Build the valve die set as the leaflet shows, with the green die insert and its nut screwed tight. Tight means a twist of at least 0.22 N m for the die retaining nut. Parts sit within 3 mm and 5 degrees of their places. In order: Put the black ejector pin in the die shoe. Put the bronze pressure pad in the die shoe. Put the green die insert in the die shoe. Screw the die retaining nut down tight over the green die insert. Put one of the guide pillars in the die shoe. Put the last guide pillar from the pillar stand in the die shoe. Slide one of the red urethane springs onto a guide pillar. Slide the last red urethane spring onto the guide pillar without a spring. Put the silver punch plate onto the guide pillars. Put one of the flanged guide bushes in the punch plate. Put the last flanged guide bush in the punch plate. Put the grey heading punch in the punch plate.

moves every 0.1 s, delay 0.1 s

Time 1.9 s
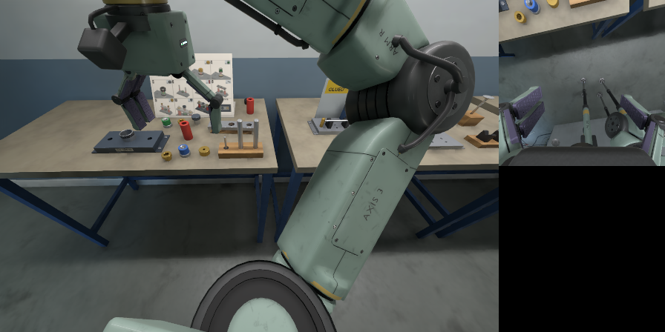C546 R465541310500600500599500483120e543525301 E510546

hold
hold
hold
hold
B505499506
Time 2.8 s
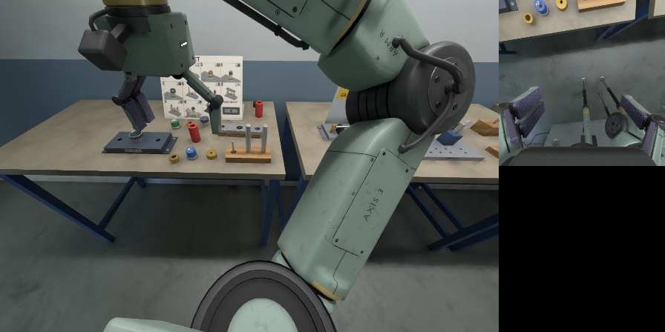C546 R465541310500600500599500483120e545524298 E510546

B551497566
B556497571
B557497573
B556498572
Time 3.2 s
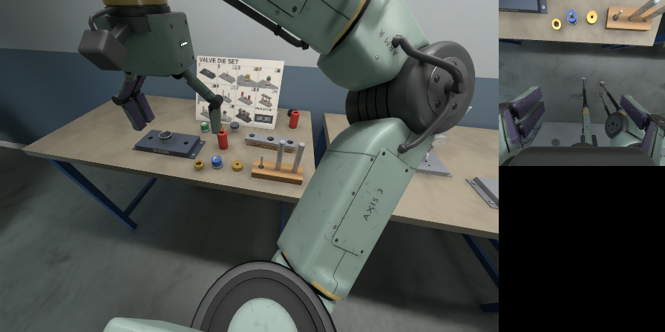C546 R465541310500600500599500483120e545524296 E510546

B553498569
B546498560
B537497548
B528498537
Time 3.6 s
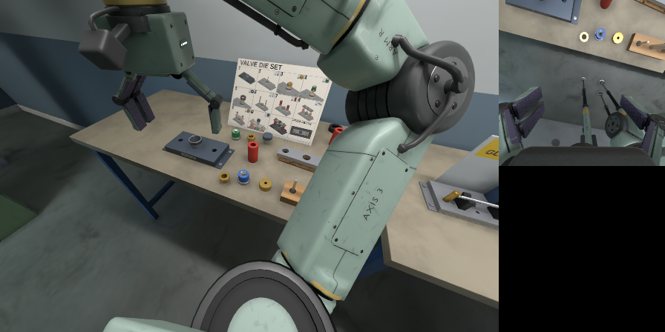C546 R465541310500600500599500483120e545524297 E510546

B517498523
hold
hold
hold
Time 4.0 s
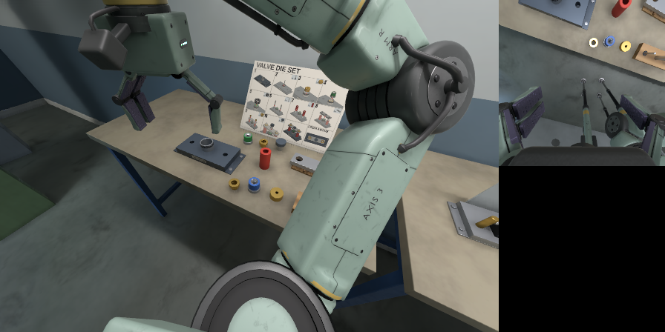C546 R465541310500600500599500483120e543524301 E510546

hold
hold
hold
hold
hold
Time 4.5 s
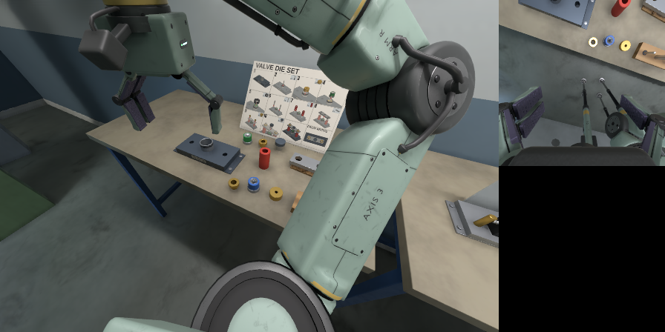C546 R465541310500600500599500483120e543524301 E510546

R505503501
R512507501500501500460
R523513502500502500460e522513493
R533518504500503500460e530517488
R541523505500505500460e537522482
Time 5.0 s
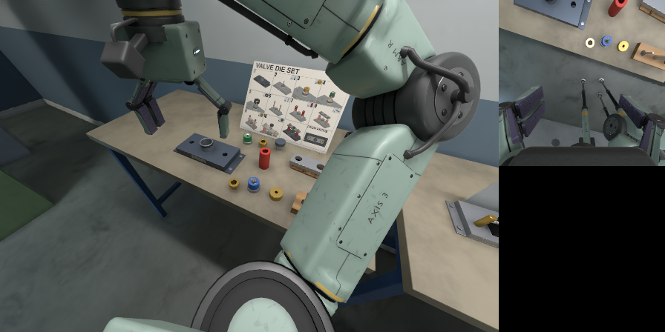C546 R470544311500600500598500482114e548527300 E510546

R546526505500506500460e540525477
R547526505500506500460e538525473
R547526505500506499460e535524470
R547527505499506499460e533519461
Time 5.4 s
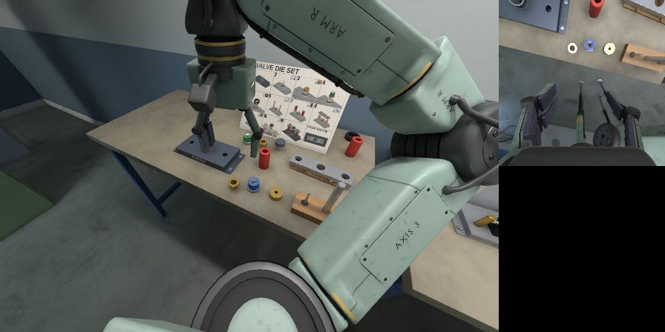C546 R488555313499600500597501474080e564537291 E510546

R546526505499506499460e529508449
R547526505500506499465e523499440
R547526505501506500500e519502442
R547527505500506500500e514504448
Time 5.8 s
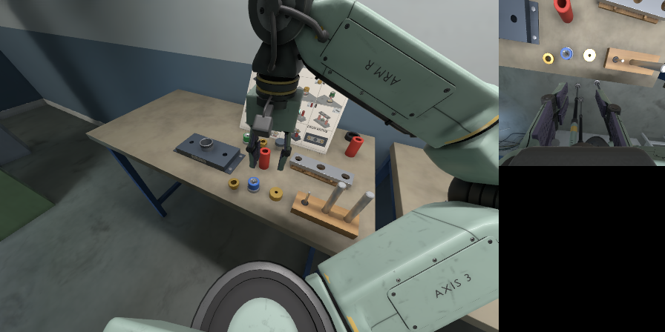C546 R508566315500600500594500466043e577542271 E510546

R547528505500506500500e512512459
R546528505500506499500e509511463
R541527505501505499500e506508467
R534525504501504499500e504509476
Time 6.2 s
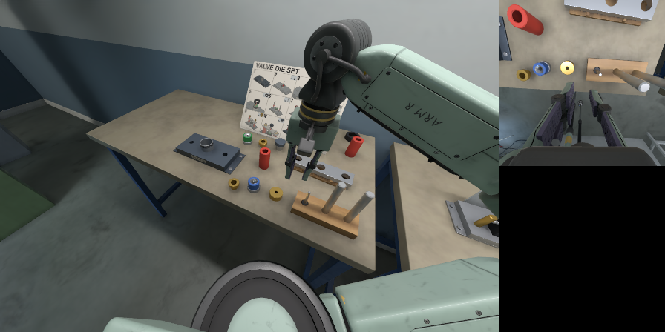C546 R527578317499600499591500458026e582546252 E510546

R524522503e505513486
R515517502500501499500
R506511501
R501506500
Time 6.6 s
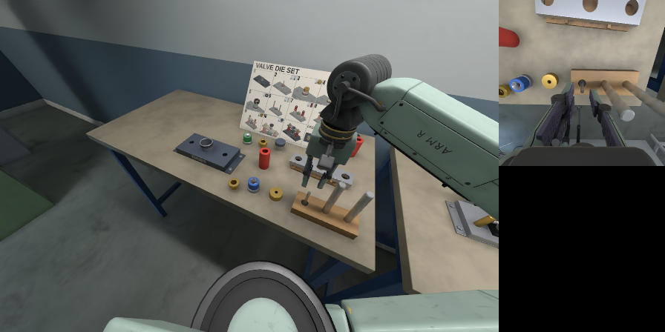C546 R538587319500600500589500455026e584551245 E510546

R500504500
hold
hold
hold
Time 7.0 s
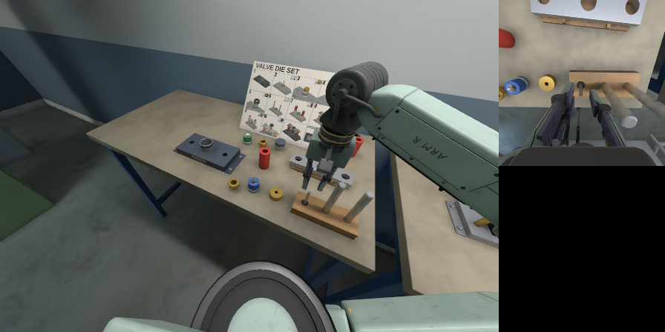C546 R539589319501600500589499455026e584552245 E510546

R499504499
R498509499
R498517498
R498521498500500501488
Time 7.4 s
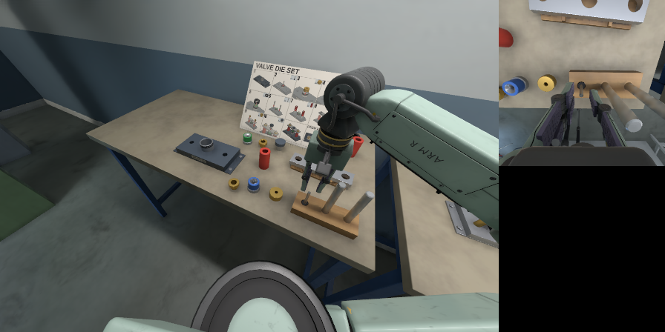C546 R538592318501600500589499455026e585553244 E510546

R499519499
R500512500
hold
hold
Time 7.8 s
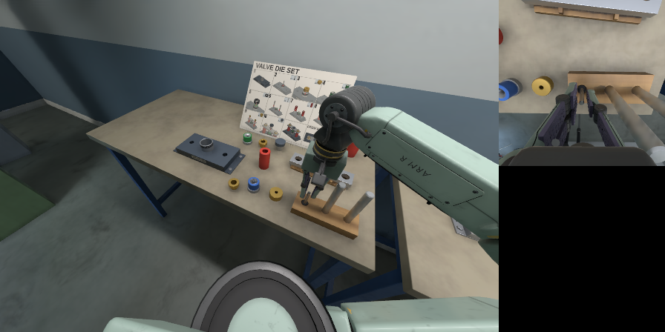C546 R538598318500600500589500455014e586557244 E510546

R500500500
R500500500500500500486
hold
hold
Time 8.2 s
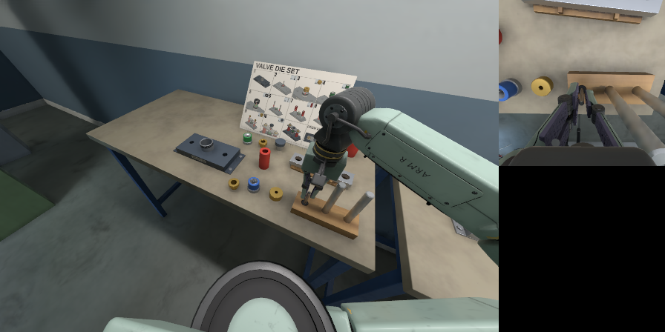C546 R538599318500600500589500455008e586557244 E510546

hold
hold
hold
hold
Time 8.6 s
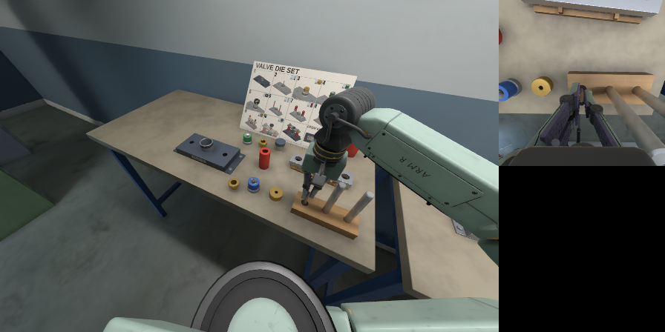C546 R538599318500600500589500455007e586557244 E510546

hold
R500495500
R500490500
R500481500
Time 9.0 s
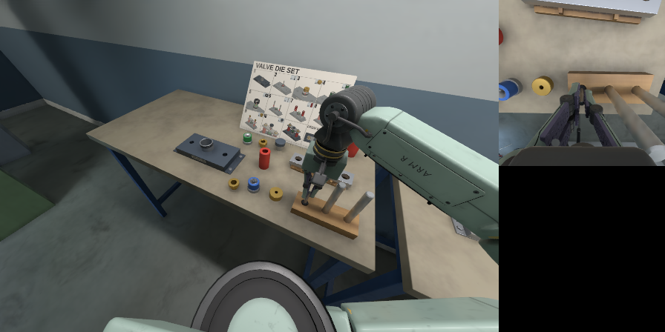C546 R538597318500600500589500455007e586557244 E510546

R498474501
R491472507e493479511
R482475514
R470480523
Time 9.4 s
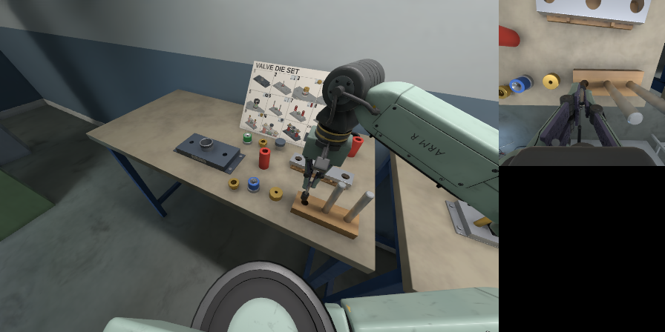C546 R536587320500600500589500454007e584551246 E510546

R461486529
R456492532
R455495533
R454496534e479490553
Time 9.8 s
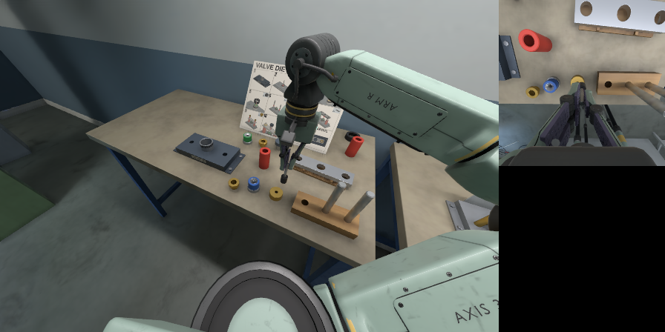C546 R519581332500600499589500455007e578541263 E510546

R454497535e477498555
R455498535e473498552
R454498534e469496549
R454497534e468505550
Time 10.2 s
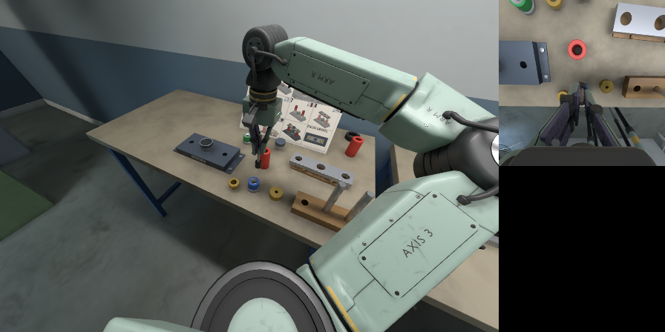C546 R500580346500600499589499455007e568538285 E510546

R455497534e466508548
R456499534
R455498534501501500500
R455498534
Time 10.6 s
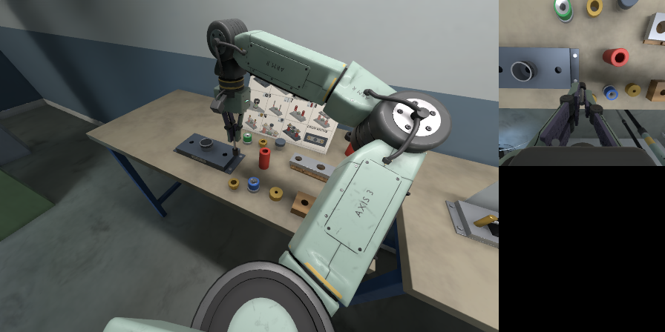C546 R481579360500600499589499454007e553540305 E510546

R454499534
R456501534
R458503533
R464506528
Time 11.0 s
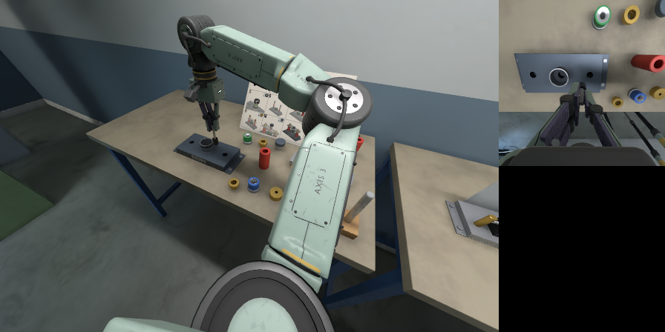C546 R462579374500600499589499454007e533539318 E510546

R471511522
R483518514
R494523506
R500521502
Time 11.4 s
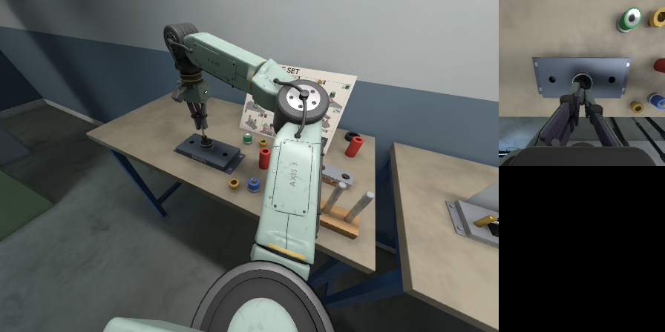C546 R452584381500600500589499454007e519542325 E510546

R501515500
R501508500
R501504500
hold
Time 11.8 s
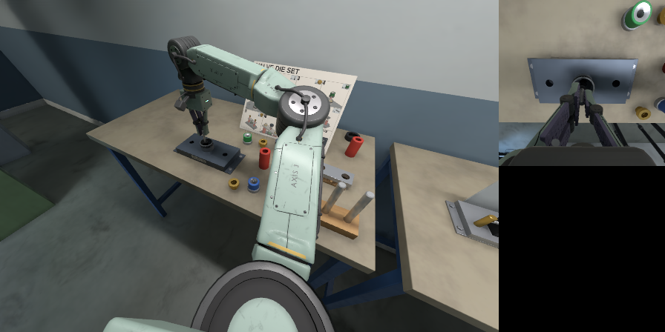C546 R452590382500600500589500454007e521545326 E510546

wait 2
R501500500
R502502501
R502503501
R501504500
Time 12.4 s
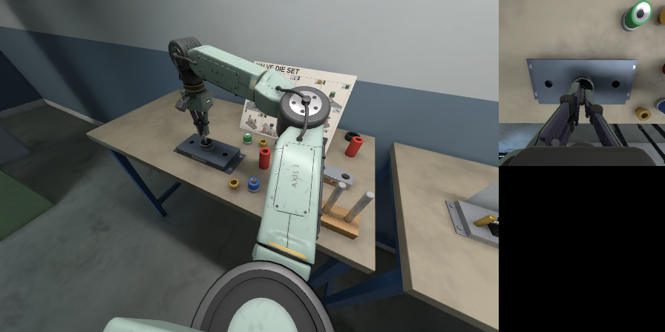C546 R453590382500600500589500454007e522546326 E510546

R500503499
R500503500
R500503500
R500504500
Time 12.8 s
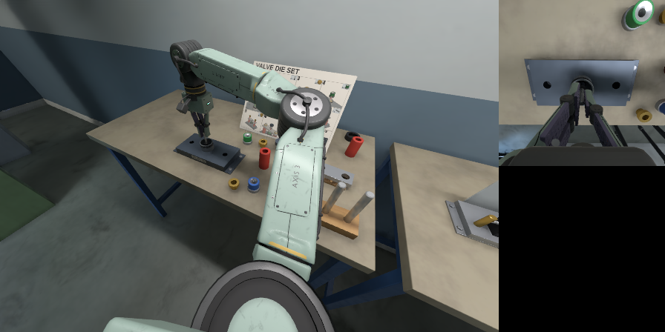C546 R453592382500600500589500454007e522546326 E510546

R500505500
R500505500
R500505500
R500504500
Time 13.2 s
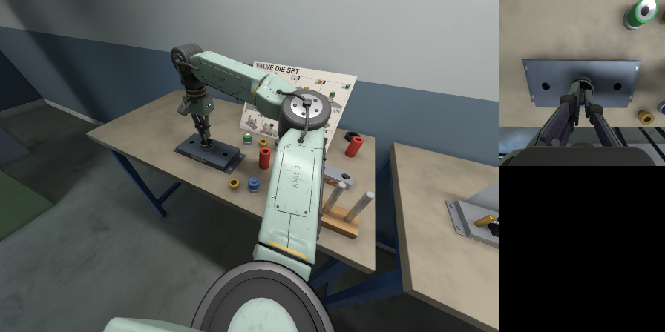C546 R453594382500600500589500454007e523547326 E510546

R500505500
R500505500
R500505500
R501505500
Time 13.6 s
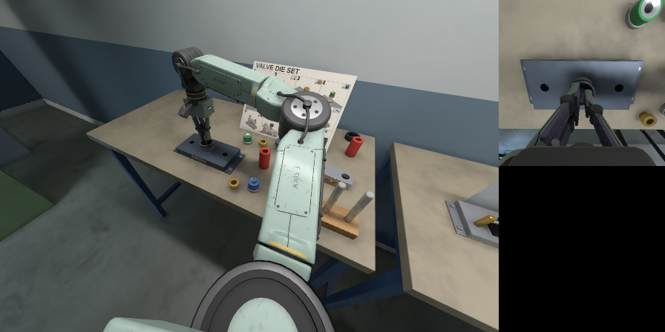C546 R453596382500600500589500454007e523548326 E510546

R501505500
R500505500
R500503500
hold
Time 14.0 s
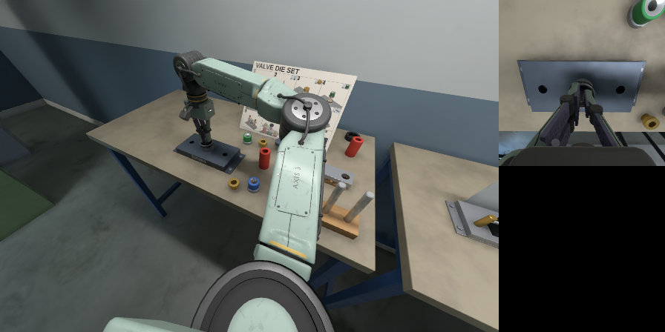C546 R453598382500600500589500454007e523549327 E510546

hold
R500500500500500500519
hold
hold
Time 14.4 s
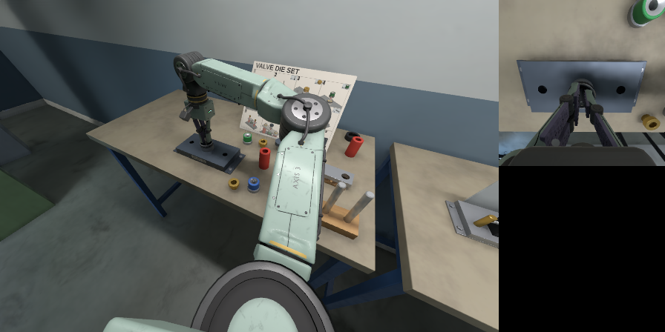C546 R453598382500600500589500454010e523549327 E510546

hold
hold
hold
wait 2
R500491500
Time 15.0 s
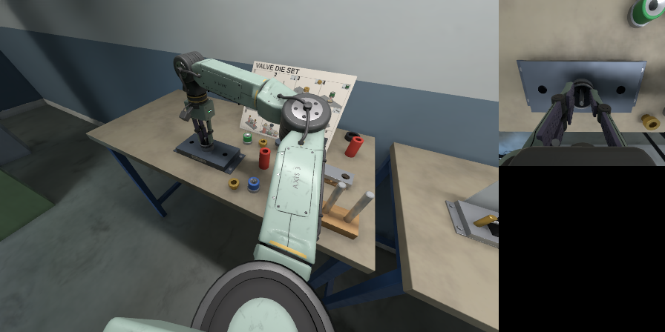C546 R453598382500600500589500454026e523549327 E510546

R501482499500500500536
R508477493
R518480484
R530487474
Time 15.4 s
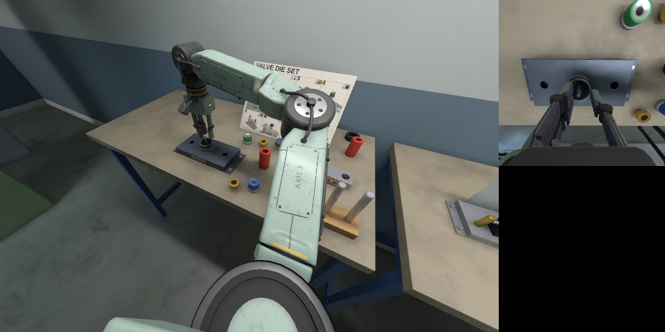C546 R455591380500600500589500454033e524547325 E510546

R540494466
R544500463e549494471
R544504462e548496468
R544506462
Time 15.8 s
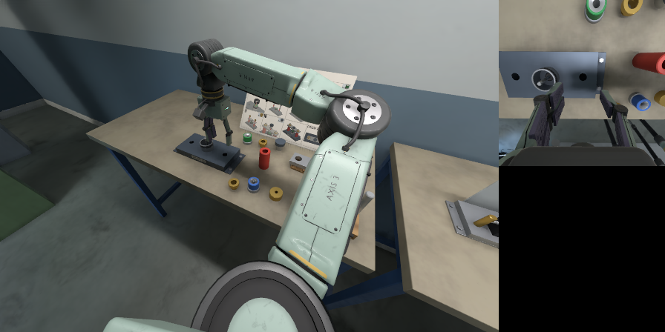C546 R471589366500600501589501454062e541543316 E510546

R544507462
R544507462
R544508462
R544508462
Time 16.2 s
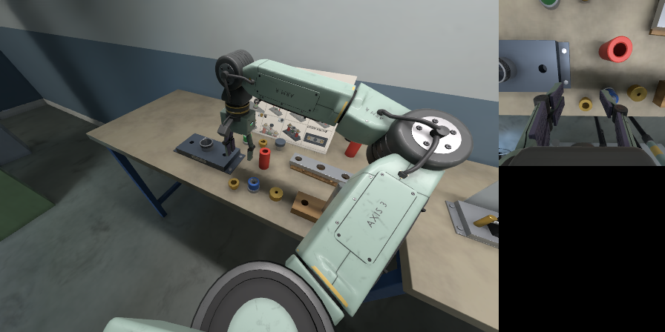C546 R489592350500600501589501454062e561544301 E510546

R544509462
R543512462
R541515465
R534518471
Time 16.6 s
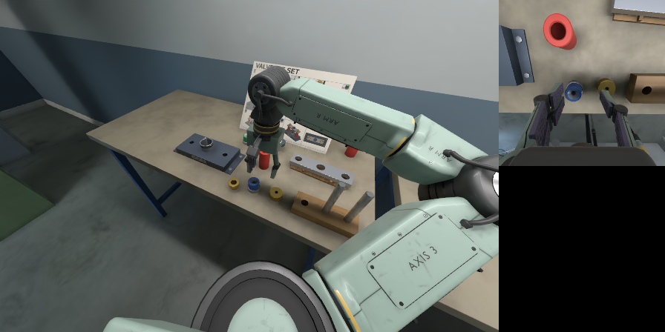C546 R507596335500600501589501454062e576550281 E510546

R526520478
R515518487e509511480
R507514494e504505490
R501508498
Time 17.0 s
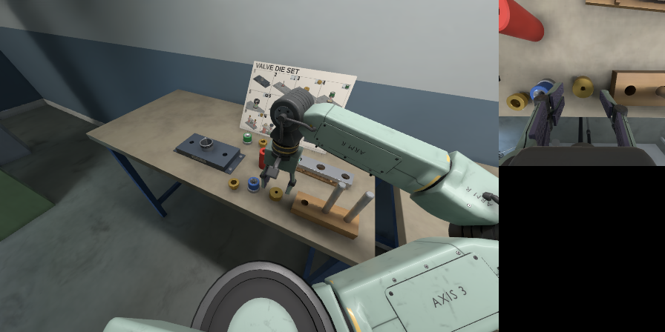C546 R516603327500600500589501454062e583557267 E510546

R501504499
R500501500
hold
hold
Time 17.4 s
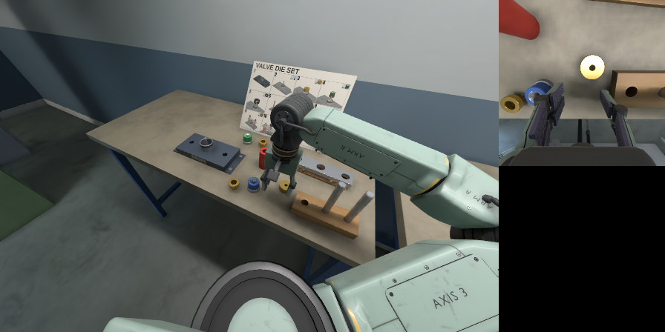C546 R517605327500600500589500454062e583557267 E510546

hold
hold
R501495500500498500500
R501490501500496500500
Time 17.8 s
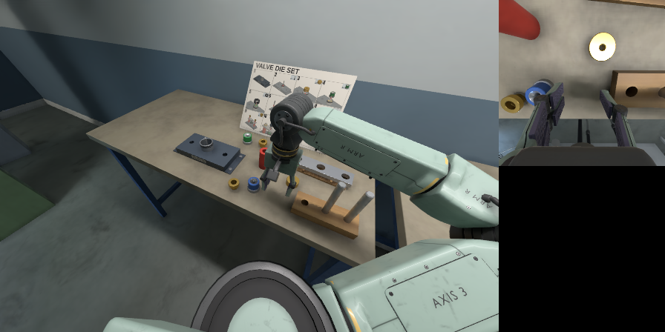C546 R517605327500600500589500454062e583557267 E510546

R504485504500493500500
R508485507500491500500
R514490512500489500500e499493497
R518498515500488500500e498490495
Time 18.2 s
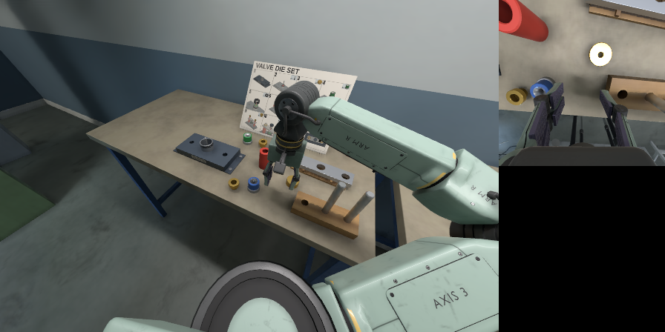C546 R519599329500600500593500464062e583557267 E510546

R517507514500489500500e500497496
R514512511500491500500e502507500
R508513507500494500500
R503510503
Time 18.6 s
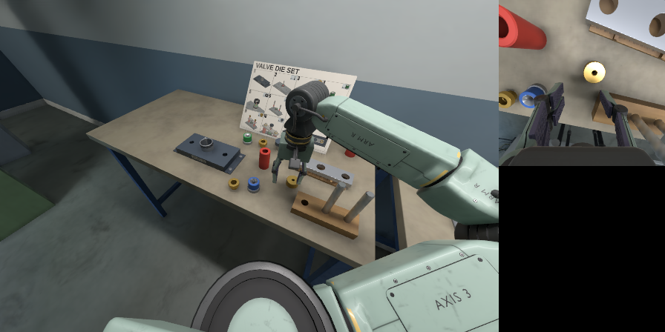C546 R526602334499600499598500478062e583556266 E510546

R500506501
R500503500
hold
hold
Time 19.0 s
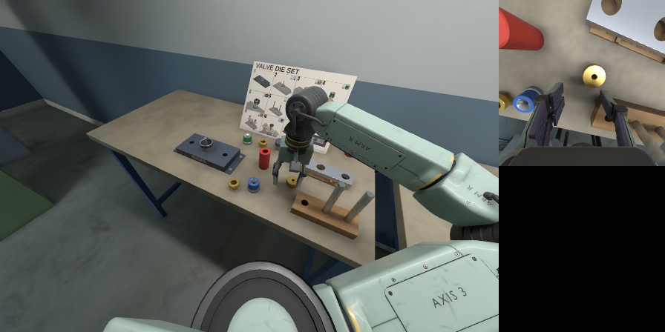C546 R526605335500600500598500479062e583558266 E510546

hold
R504502503
R509504506
R514507511
R517509513500500499488
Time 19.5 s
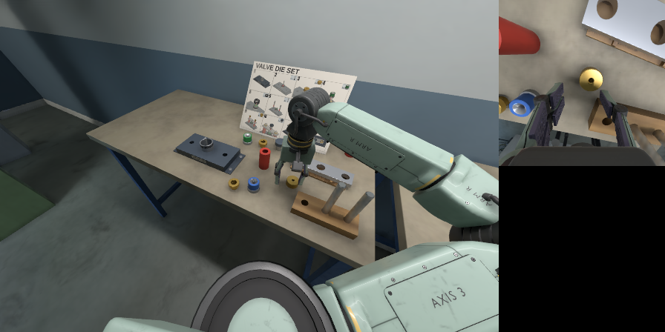C546 R528606336500600500598500479062e584559266 E510546

R513511510
R507510505
hold
hold
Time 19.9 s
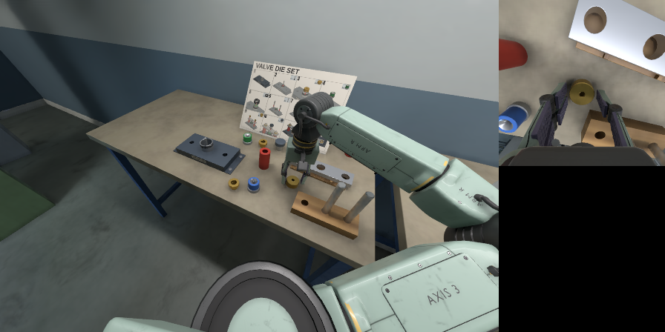C546 R533610340500600499598500479050e584561267 E510546

R500500500
R500500500501500500483
hold
hold
hold
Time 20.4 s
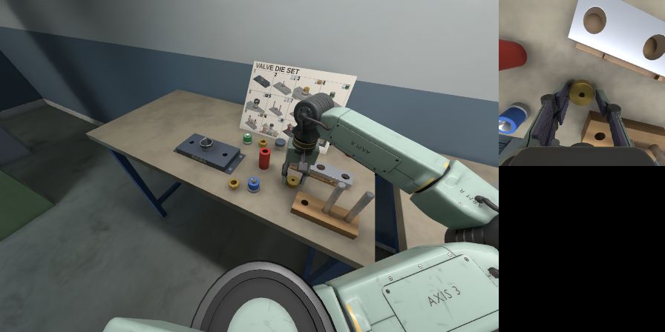C546 R533610340500600500598500479045e584562266 E510546

hold
hold
hold
hold
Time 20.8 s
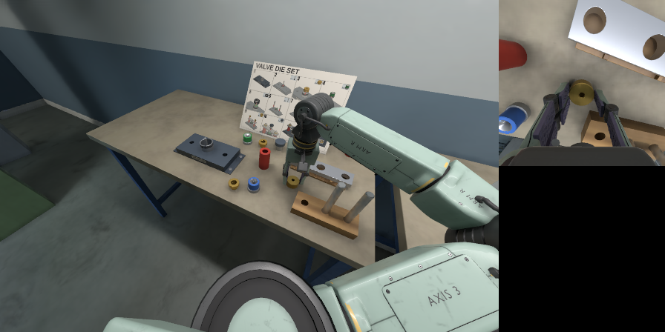C546 R533610340500600500598500479043e584561266 E510546

hold
hold
R499494500
R496487501500501500500
R486478503500502500500
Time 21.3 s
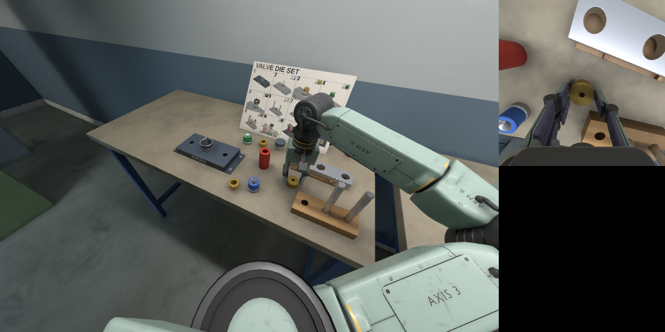C546 R533609340500600500598500479042e584561266 E510546

R473472505500502500500
R460474508500503500500
R451479511500504500500
R446483513500505500500
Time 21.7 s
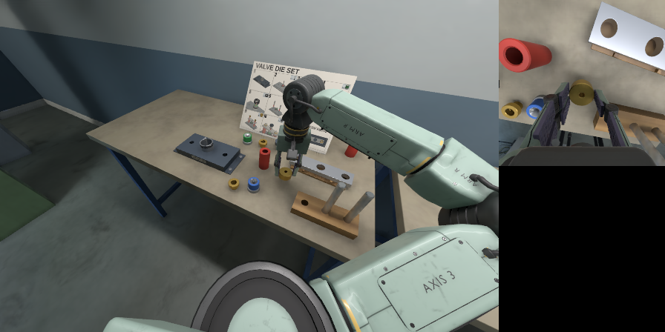C546 R523600342500600500597500476042e580554274 E510546

R445484514500505501500
R448486515500505501500e470480537
R448486519500505501500
R450485522500504500500
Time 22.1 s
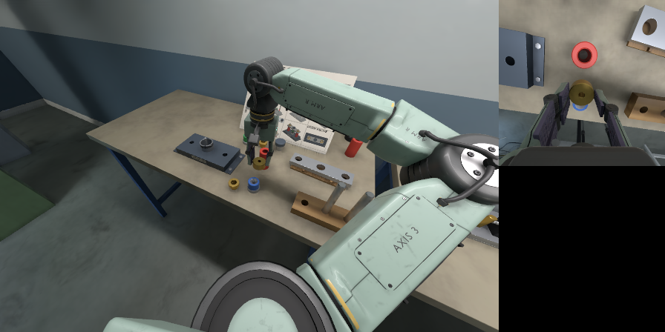C546 R500593348500600500595500469042e569546291 E510546

R450484525501504500500
R453485527501505500500e461501539
R455486529501505501500e459506538
R456487533501505501500
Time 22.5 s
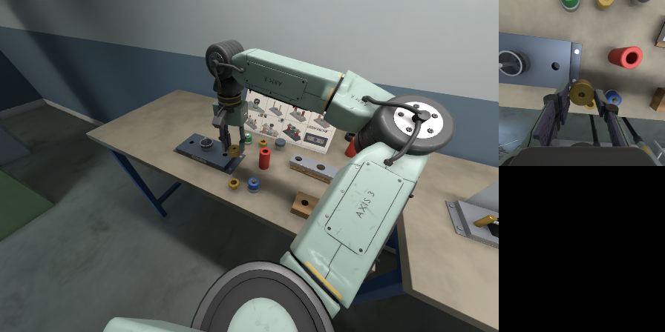C546 R480587357501600499593499463042e553541307 E510546

R457486535501504500500
R459488535501504500500
R462494534501504500500
R470505529501503500500
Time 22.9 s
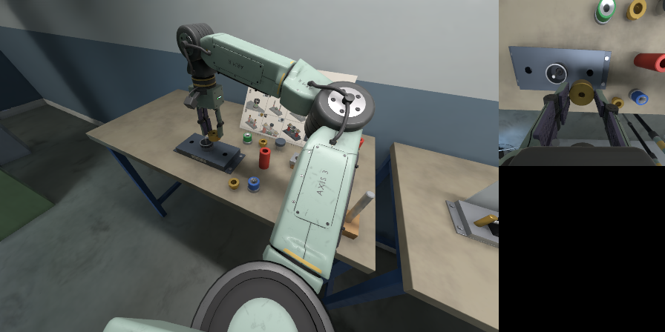C546 R462582371500600499590499457042e532541320 E510546

R479513521
R490515511
R497512504
R501507501
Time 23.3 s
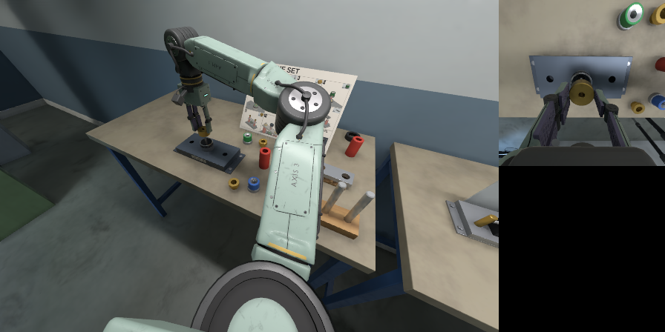C546 R452585380500600499589499454042e520544325 E510546

R502503500
hold
hold
hold
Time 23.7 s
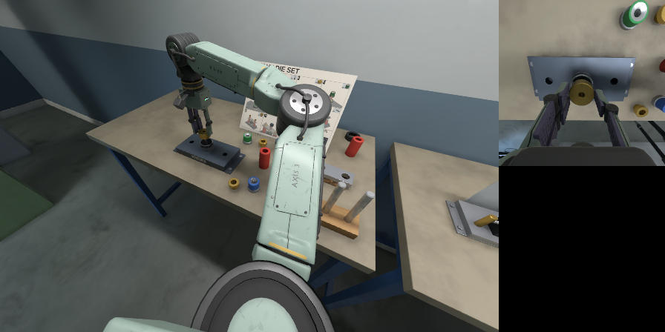C546 R452588380500600500589500454042e521545325 E510546

R500500500
R500502499
R501503499
R501504499
R500504500
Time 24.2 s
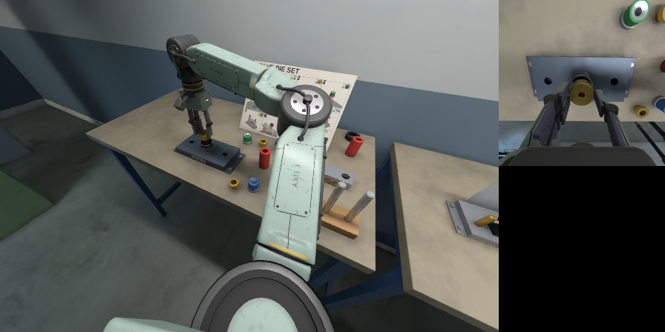C546 R452589380500600500589500454042e522545325 E510546

R500505500
R500505500
R500505500
R500505499
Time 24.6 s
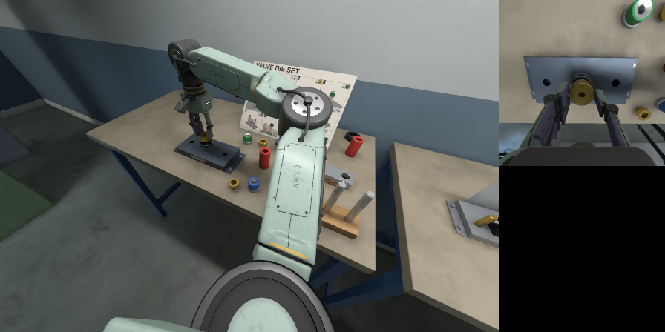C546 R452591380500600500589500454042e522546326 E510546

R500505499
R500504500
R500504500
R500504500
